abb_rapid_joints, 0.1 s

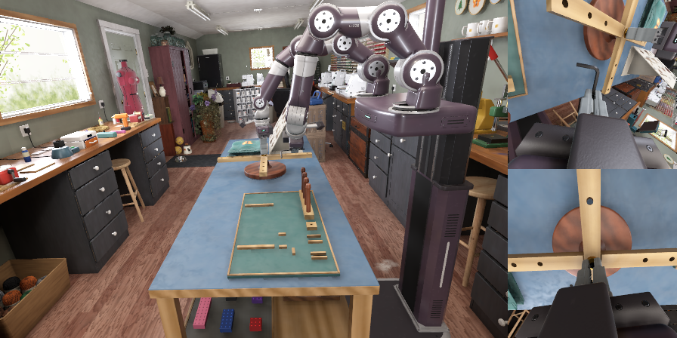R joints 4 50 28 68 0 34 167, 524 -218 107, 0 0 -100, -15 99 0, 9. L joints -11 35 36 97 90 44 -74, 395 -32 165, 0 -70 -71, 1 -71 70, 5. Torso joints 874. Base. Camera 466 1061 484, 8 -94 -34, -100 -6 -7
T_ROB_R: MoveAbsJ [3.7,49.9,28.4,68.1,0.2,33.6,167.2], vmax, fine, tool0;
T_ROB_R: g_MoveTo 8.7;
T_ROB_L: MoveAbsJ [-10.8,35.3,36.5,97.5,89.9,43.7,-74.4], vmax, fine, tool0;
T_ROB_L: g_MoveTo 4.7;
Set_torso [874.2];
Set_base [0.0,0.0,0.0];

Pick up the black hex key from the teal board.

T_ROB_R: MoveAbsJ [3.6,50.2,28.2,67.9,-0.4,34.0,167.4], vmax, fine, tool0;
T_ROB_R: g_MoveTo 23.6;
T_ROB_L: MoveAbsJ [-10.9,35.2,36.5,97.5,89.9,43.6,-74.4], vmax, fine, tool0;
T_ROB_L: g_MoveTo 0.0;
Set_base [0.0,0.1,0.0];
